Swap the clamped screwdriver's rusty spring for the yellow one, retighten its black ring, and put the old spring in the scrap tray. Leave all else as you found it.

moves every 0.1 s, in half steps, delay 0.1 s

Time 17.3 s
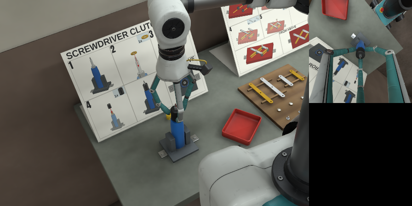C546 R498663400500600500421500439032t500477699i519511700m481511700e582594425

R499498497500516500500t500504500i495498500m505497500
Rt500504500i499500499m501499499
Rt500502499i495498498m505497498
Rt500506498i489495496m511493496
R499498497500492500500t500511496i483491494m517490494
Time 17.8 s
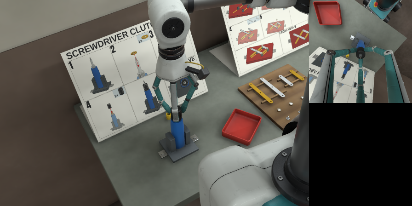C546 R498663400500600500412500453026t500481699i518509700m484510700e582594425

R499498497500454500500t500511496i483491494m517490493
R499498497500412500500
R499496497501382498500m518491493e502502501
R499496497501372498500
R499496497500370500500m518492494
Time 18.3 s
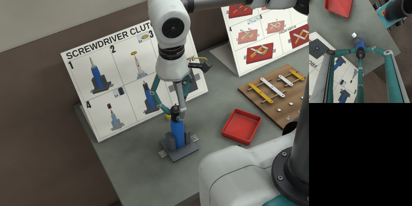C546 R498663400500600500440500420023t500482698i516509699m484509699e582595426

R499498497500370500500
R501496498500368500500
R501496498502368501500
R501496498500368500500e504502499
R501498498500370500500
